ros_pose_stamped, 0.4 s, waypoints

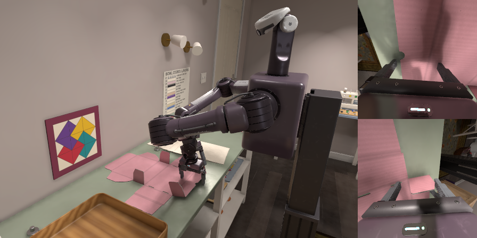R 422 -124 872, -46 12 -88, -89 0 46, 90. L 400 -34 838, -2 -22 -98, 100 0 -2, 110. Base. Camera -38 935 1517, 46 -83 -32, -87 -49 4
right_pose: {position: {x: 0.4216, y: -0.1237, z: 0.8720}, orientation: {x: 0.674, y: -0.697, z: -0.208, w: 0.127}}
right_gripper: {position: 0.0903}
left_pose: {position: {x: 0.4000, y: -0.0336, z: 0.8376}, orientation: {x: 0.704, y: 0.702, z: -0.083, w: 0.071}}
left_gripper: {position: 0.1096}
base: {forward: 0.0000, left: 0.0000, turn_left: 0.000}

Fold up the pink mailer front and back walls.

right_pose: {position: {x: 0.4546, y: -0.1247, z: 0.8967}, orientation: {x: 0.692, y: -0.708, z: -0.129, w: 0.047}}
right_gripper: {position: 0.0897}
left_pose: {position: {x: 0.3961, y: -0.0324, z: 0.8272}, orientation: {x: 0.704, y: 0.701, z: -0.099, w: 0.051}}
left_gripper: {position: 0.1097}
